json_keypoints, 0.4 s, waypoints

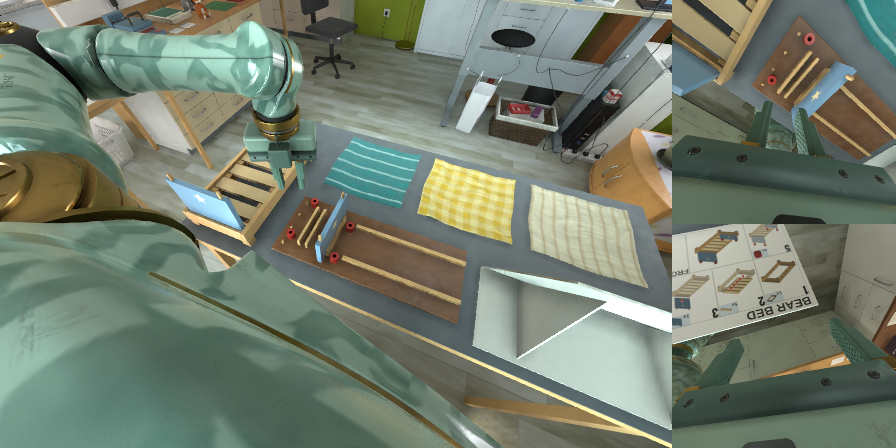R 478 -427 385, -20 -28 -94, 32 -93 21, 110. L 308 316 200, 0 0 -100, 63 -78 0, 30. Base. Head 37 56. Camera 96 43 548, 44 34 -83, 60 -80 0
{"right": {"points": [501.8, -393.5, 498.1, 457.4, -366.5, 371.9, 498.7, -486.8, 398.6]}, "left": {"points": [308.4, 316.0, 319.9, 323.7, 296.9, 199.8, 292.4, 335.5, 200.0]}, "base": [0.0, 0.0, 0.000], "head": [0.649, 0.981]}

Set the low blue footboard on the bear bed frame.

{"right": {"points": [501.8, -393.8, 498.0, 457.4, -366.6, 371.8, 498.6, -487.0, 398.4]}, "left": {"points": [339.6, 261.2, 297.9, 347.5, 237.8, 177.9, 331.0, 284.6, 177.9]}, "base": [0.1, 0.2, 0.000]}
